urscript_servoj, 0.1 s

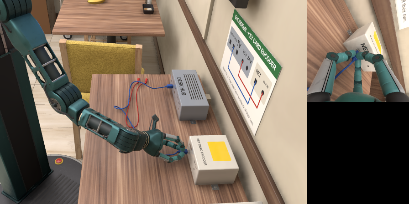R joints 3 28 61 53 -82 -5, 663 136 52, 77 52 -37, 64 -60 48, 6, tips 0 -15 151, 3 2 148, -13 7 150. Torso joints 661. Base. Camera 887 -583 855, -35 70 -62, 87 49 7
servoj([0.0592, 0.4909, 1.0589, 0.9316, -1.4284, -0.0796])
rq_move(245)
set_thumb([0.000, -0.015, 0.151])
set_index([0.003, 0.002, 0.148])
set_middle([-0.013, 0.007, 0.150])
set_torso([0.661])
set_base([0.000, 0.000, 0.0000])

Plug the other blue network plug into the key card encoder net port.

servoj([0.0564, 0.5024, 1.0361, 0.9338, -1.4160, -0.0901])
rq_move(242)
set_thumb([-0.002, 0.013, 0.132])
set_index([-0.007, -0.004, 0.141])
set_middle([0.016, -0.018, 0.121])
set_base([0.000, 0.000, 0.0005])
